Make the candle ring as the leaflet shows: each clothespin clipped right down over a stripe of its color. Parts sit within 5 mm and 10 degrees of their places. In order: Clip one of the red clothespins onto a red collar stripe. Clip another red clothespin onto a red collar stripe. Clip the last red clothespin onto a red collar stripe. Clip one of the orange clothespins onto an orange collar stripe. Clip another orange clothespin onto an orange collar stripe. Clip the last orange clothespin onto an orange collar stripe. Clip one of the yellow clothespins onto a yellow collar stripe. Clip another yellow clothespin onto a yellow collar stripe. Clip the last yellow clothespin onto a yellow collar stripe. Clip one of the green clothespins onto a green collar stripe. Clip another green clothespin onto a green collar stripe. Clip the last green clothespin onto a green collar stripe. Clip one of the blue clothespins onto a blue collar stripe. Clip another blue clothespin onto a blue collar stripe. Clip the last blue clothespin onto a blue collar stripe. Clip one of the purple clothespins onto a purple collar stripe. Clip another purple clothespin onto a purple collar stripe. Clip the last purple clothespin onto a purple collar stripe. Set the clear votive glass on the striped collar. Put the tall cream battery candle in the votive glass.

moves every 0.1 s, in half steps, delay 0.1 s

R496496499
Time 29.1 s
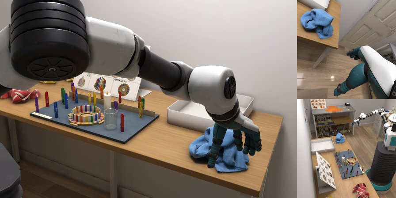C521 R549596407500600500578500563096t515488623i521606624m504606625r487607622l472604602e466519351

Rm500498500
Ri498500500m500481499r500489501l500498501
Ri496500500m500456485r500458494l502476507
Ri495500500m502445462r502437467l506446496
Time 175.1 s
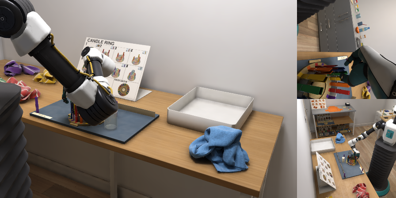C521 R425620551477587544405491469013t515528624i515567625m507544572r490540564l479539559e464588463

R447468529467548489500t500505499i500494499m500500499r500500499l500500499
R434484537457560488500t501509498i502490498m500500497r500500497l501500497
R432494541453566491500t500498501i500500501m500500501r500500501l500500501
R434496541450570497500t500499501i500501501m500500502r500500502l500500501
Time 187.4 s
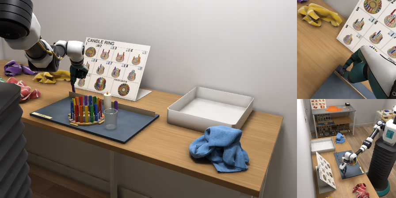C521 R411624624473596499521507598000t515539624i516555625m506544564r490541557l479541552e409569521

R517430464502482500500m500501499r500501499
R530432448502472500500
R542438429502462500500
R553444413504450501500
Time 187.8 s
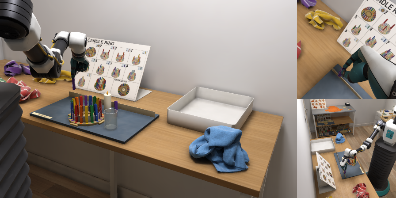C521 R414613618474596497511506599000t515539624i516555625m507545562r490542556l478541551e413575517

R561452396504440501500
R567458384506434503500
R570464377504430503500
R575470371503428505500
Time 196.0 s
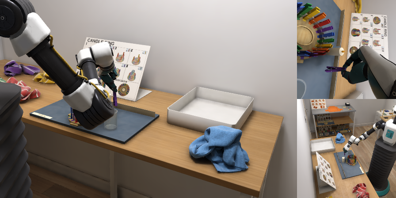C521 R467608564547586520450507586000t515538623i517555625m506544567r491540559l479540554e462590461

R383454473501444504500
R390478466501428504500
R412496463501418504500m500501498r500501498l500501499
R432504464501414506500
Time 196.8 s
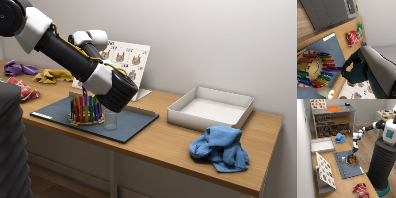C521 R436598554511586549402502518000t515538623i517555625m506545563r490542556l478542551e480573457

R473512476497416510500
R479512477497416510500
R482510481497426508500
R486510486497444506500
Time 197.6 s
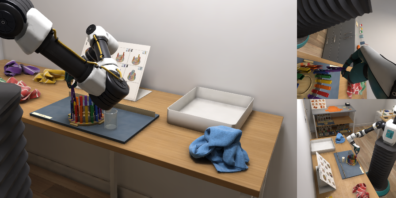C521 R427603547466586537420494440000t516538623i517555625m506545563r490543556l478542551e472579471

hold
hold
hold
R500520502500496502500
R502542502499492504500
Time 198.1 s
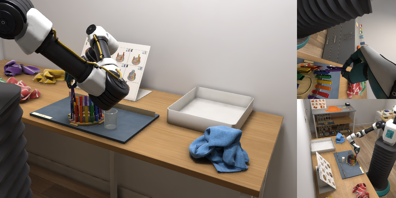C521 R427603547466587537420494440000t516538623i517555625m506545563r490543556l478542550e472579471

R502558502499492504500
R500554502502494502500
R498542500
R498528500
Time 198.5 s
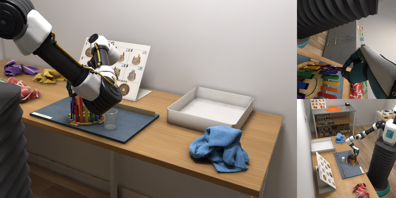C521 R428613548462585536423492437000t516538623i517555625m506545563r490543556l478542550e467584471

R498520500
R498520500
R498530498
R498538498
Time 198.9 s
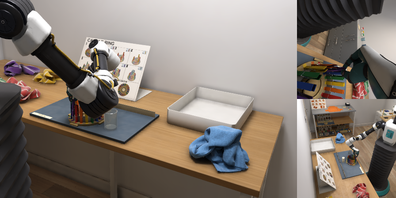C521 R428618547462585536423493436000t516538623i517555625m506545563r490543556l478542550e464587471

R498530500
R498512500
R498500500
hold
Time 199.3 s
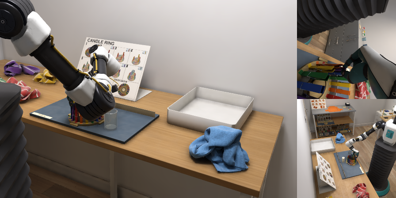C521 R428623547462585536423493436000t516538623i517555625m506545563r490543556l478542550e461589470

hold
Rt502506498i501494498
Rt501500500i500499500
Rt500498500i500502500
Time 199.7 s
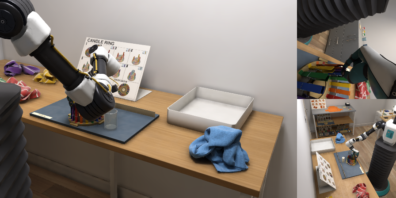C521 R428623547462585536423493436000t516538623i517556625m506545563r490543556l478542550e461589470

Rt500496500i500503499
Rt500493500i499507499m500500502r500499502l500499501
Rt499492501i498509500m500500504r500496504l501498505
Ri498506501m500499504r500499505l501499504
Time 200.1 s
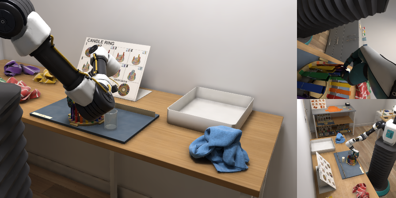C521 R428623547462585536423493436007t516532623i517562624m506545564r490543557l478541551e461589470

Rm500499507r500499503l501498504
R498488500r500501504l500499504
R498474500m500501504r500500504
R517462494497502495500t500489500i500511500m500500502l500501503
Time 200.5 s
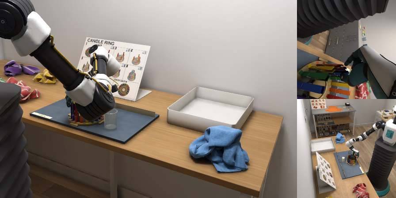C521 R428622547462585536423493436013t515527624i515567626m507544571r490541562l478539557e461589470

R549458485490504488500t500478500i500522500m500500502r500500502l501500502
R588466474481508479500
R616478466476512472500m500500502r500499501
R629490462472514470500r500499501
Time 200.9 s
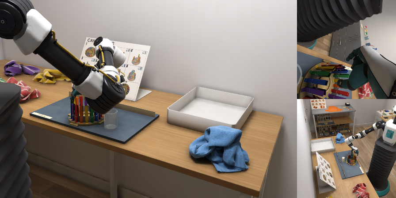C521 R439616544471591530420495440043t515508625i515587626m507544573r490541565l479539560e469582470

R628500464470512471500
R607504469473510476500
R576506478480508483500
R544504486490506488500
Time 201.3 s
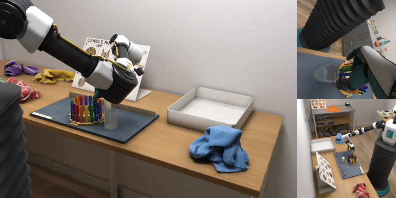C521 R463617537489598514415499447046t515505624i515588626m507544575r490540566l479539560e478573469

hold
hold
hold
R496506499
R496516499500498498500
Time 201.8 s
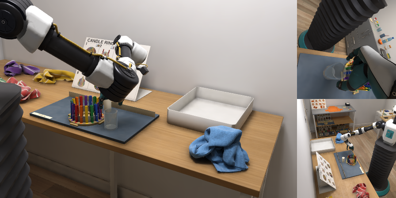C521 R467618536493599512414500448046t515505624i515588626m507544575r490540566l479539560e479572468

R496528499
R496534499t500505500i500496500
R498530500
R498522500t500505500i500496500
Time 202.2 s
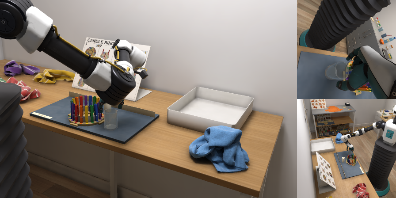C521 R467622536493599512415500448045t515506624i515588626m507544575r490540566l479539560e476575469

Rt500504500i500496500
Rt500504500i500496500
Ri500495500
Rt500503500i500495500
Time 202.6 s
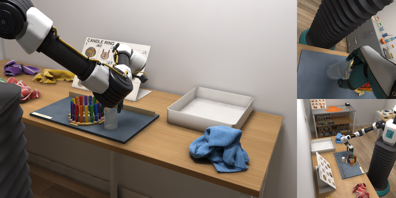C521 R467626536494599512415501448036t515512624i515582626m507544575r490540566l479539560e475577469

Rt500499500i500499500
Rt500505500i500495500m500500499r500500499l500501499
R498498500t501511499i501489499m500500497r500500497l500500498
R498494500t501515498i501486498l501500497
R498488500500500502500m500500497r500500497l501500497
R498470500t501516498i501484498m500500497r500500497
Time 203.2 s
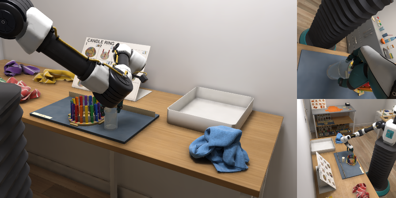C521 R467625536494599512415501448032t515514624i515579626m507544572r490540563l479539557e475577469

R500446500m500500497r500500497l500500498
R496418501502502500500t501515498m500500497r500500497l500500498
R489396507502504500500m500500497l500500498
R469394518500514500500m500500497r500501497l500501498
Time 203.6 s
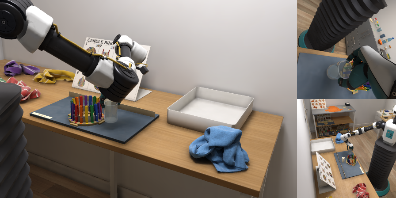C521 R467615536493599512414500448032t515514624i515579626m507544568r490540560l479539554e479572469

R444408537500528500500
R419436555500540502500m500500497l500501498
R404466567500548502500r499501499
R403490569500548502500
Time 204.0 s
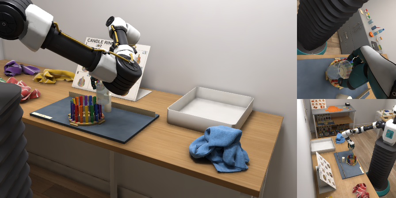C521 R456600544495599513406500465032t515514624i515579626m507544564r491541557l479540552e481567472

R410506564500546500500t500516498m500501499r499501499l500501499
R428514550500538500500
R449516533502528500500
R471510518502516500500
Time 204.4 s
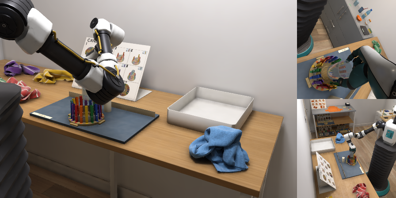C521 R441601556499599513400499493033t515514624i515579626m507545563r490542556l478541551e468579480

hold
hold
hold
hold
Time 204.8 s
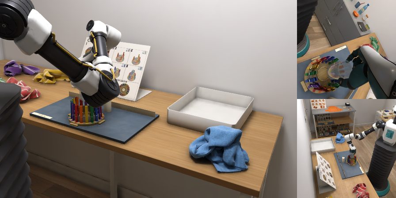C521 R439602557499599514400499498033t515514624i515579626m507545563r490542556l478541551e464582481

R498510498
R496526497
R496548497
R496560497
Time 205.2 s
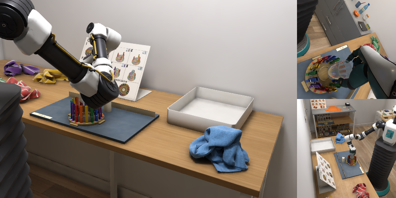C521 R439606557499599514400499498033t515514624i515579626m507545563r490542556l478541551e464583480

R498564498
R498558498
R498546498
R498536498
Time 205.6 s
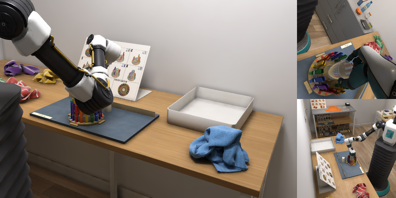C521 R439618557499599514400499498033t515514624i515579626m507545563r490542556l478541551e459587478

R498524500
R498514500
R498506500500500498500
R498500498
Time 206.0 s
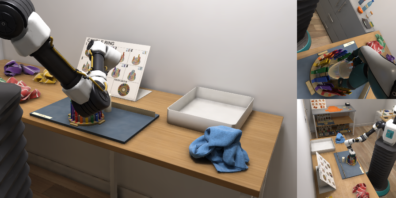C521 R439623557499599514400499498033t515514624i515579626m507545563r490542556l478541551e457589477

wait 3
Rt500508499i501492499
Rt500499500i500499500
Rt500498500i500502500
Rt500496500i500504500
Rt500492500i500508500m500499503r500499502l500499501
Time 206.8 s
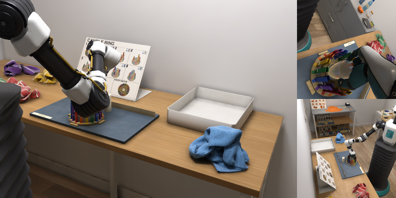C521 R439623557500599514400500497035t514513624i515580626m507545563r490542556l478541551e457590477

Rt501494500m500499506r501497503l501497503
Rm500500506r500499506l501498505
Ri501500500m500500506r500500504
R496490499m500500505r500500503l500500502
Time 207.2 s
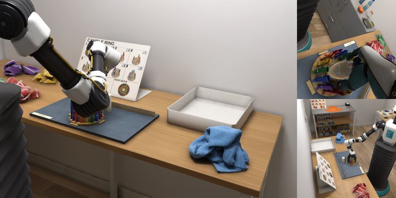C521 R439623557500599514400500497045t515506624i514588626m507544568r490540560l479539554e457590477

R496480501500500502500m500499504r500499503l500500502
R507464511498508502500t500511500i500490500r500500504l500500504
R522454527496524501500t500504500i500498500l501500503
R542454548492542501500t500508500i500494500m500500498r500501500l501501500
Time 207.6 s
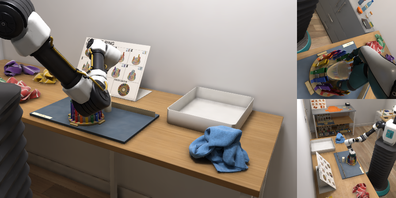C521 R439620558499599514400499499041t515508624i515585626m507543574r490539564l478539558e458589478

R559466571488562502500t500503500i500495500m500500501r500500501l500500501
R569480582486572502500i500496500l500500501
R571490583487572504500t500498500r500500501
R559496567490560503500t500505499i500494499m500500499r500500499l500500499
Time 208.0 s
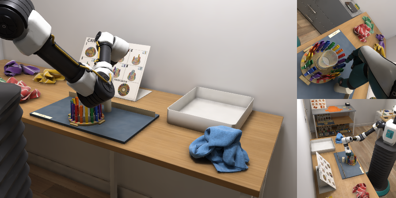C521 R449614569501600506406499534031t515515624i515578626m507543574r490540566l479539560e460583485

R542502546494544503500t500502500i500499500m500501500r500501500l501500500
R523502525496526501500t500505499i500494499m500500499r500500499l500500499
R509500509t500500501i500502500m500500501r500500501l500500501
Rt500499500
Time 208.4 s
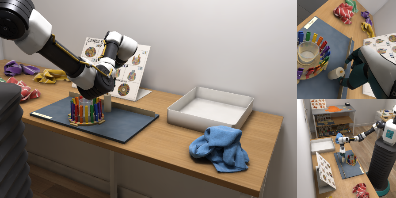C521 R459615579499600499421499561027t515517624i515575625m507544574r490540566l479539559e458580492

R498498498502500498500
hold
hold
hold
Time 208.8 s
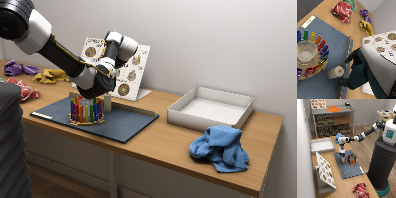C521 R459615580500600500422500562029t515517624i515577625m507543575r490540567l479539560e458580492

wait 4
R497502495
R497512495
R497526495
R497532495t500505500i500495500
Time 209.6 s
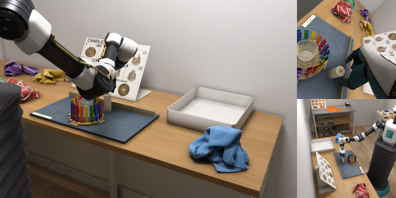C521 R459617580500600500422500562029t515516624i515577625m507543575r490540567l479539560e458581492

R499528496
R498518498500500498500t500505500i500495500
R498508498t500504500i500495500
Rt500503500i500495500
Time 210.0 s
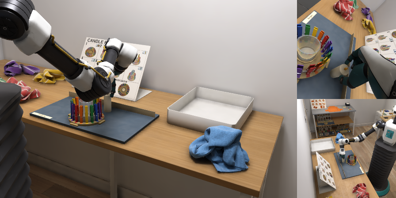C521 R459622579500600500422500562021t515521624i515571625m507543575r490540567l479539560e457582491

Rt500503500i500495500
Rt500499500i500499500
Rt500504499i500496499m500500499r500500499l500500499
Rt501509498i501491498m500500497r500500497l501500497
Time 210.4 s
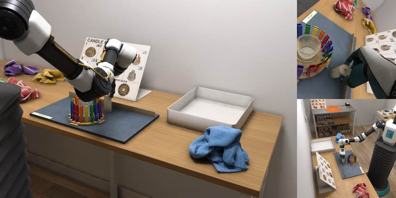C521 R459622579500600500422500562019t515522624i515569626m507543575r490540567l479539560e456582491

Rt501512498i501489497
R498494500m500500497r500500497l501501497
R498488500t500512498i501489497m500500497r500500497l501500497
R498472502m500500497r500500497
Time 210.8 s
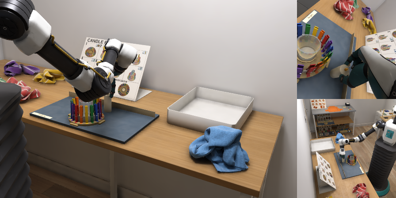C521 R459622579500600500422500562017t515524624i515567625m507543571r490540563l479540557e456582491

R498448500m500500497r500500497l500500498
R495422495m500500497r500500497l500500498
R490400486500496500500
R476394472500488500500m500500497r500501497l500501498
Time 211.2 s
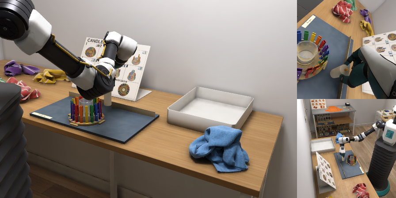C521 R459612579500600500422500562017t515524624i515567625m507544567r490540559l479539554e458581492

R458400456500480500500
R440420437498472502500m500500497
R430446423498466502500
R427476419498466502500m500501498r499501499l500501499
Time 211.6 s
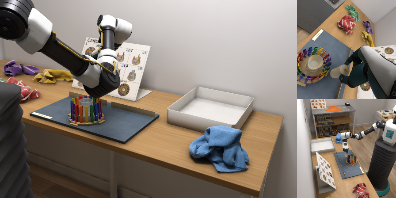C521 R451595571500600500414500551017t515524624i515567625m507544564r490541557l479540552e464577489

R432506426500468500500
R447524444500476502500
R468532467498484502500m500501500r500502499
R486524486
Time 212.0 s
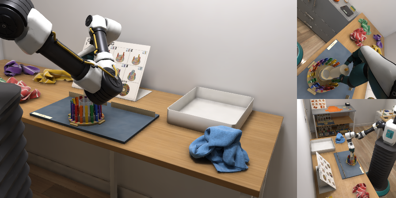C521 R439597558500600501406500534017t515524624i515567625m507545563r490542556l478541551e466580481

R494512497
R498502500
hold
hold
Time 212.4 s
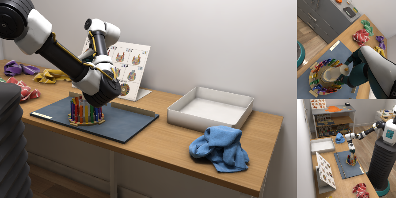C521 R439599557500600499405500532018t515524624i515567625m507545563r490543556l478541551e465582480

R498508498
R498522498
R496544497
R496558499
R498560498
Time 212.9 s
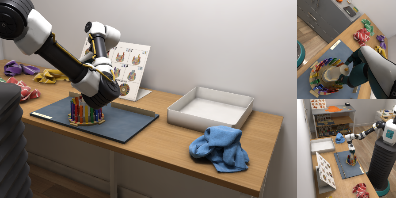C521 R439604557500600499405500532018t515524624i515567625m507545563r490543556l478541551e464583479

R498552500
R498542498
R496534497
R498522500
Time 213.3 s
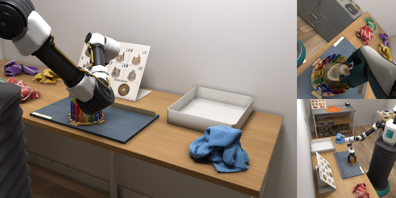C521 R439615557500600499405500532018t515524624i515567625m507545563r490543556l478541551e460587477

R498514500
R498506500
hold
hold
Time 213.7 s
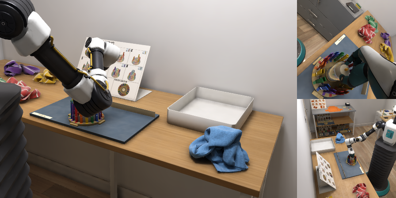C521 R439618557500600499405500532018t515524624i515567625m507545563r490543556l478541551e459589476

Rt501509498i502492498
Rt500503500i500497500
Rt500499500i500501500
Rt500497500i500503500
Rt500495500i500505500
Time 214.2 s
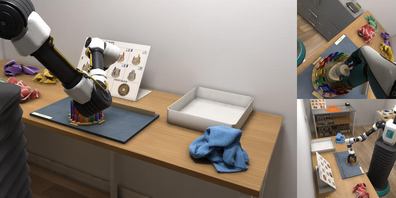C521 R438618557500600499405500532019t514523624i515569626m507545563r490543556l478541551e459589476

Rt500493500i500507500m500499505r500498504l500500503
Rt500496500m500498507l500499503
Rm500498507r500498507l501498506
Rm499500506r500500504
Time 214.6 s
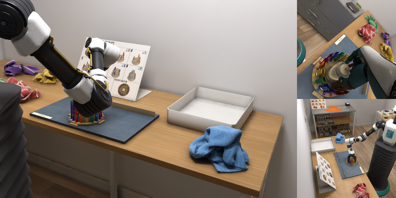C521 R439619557500600499405500532028t514517624i515576625m507544567r490541559l478541553e459589476

R498486498m499500504r500500504l500500503
R495472495t500495500i500505500m500500503l500500502
R480450487t500487500i500513500r500500502
R459434474
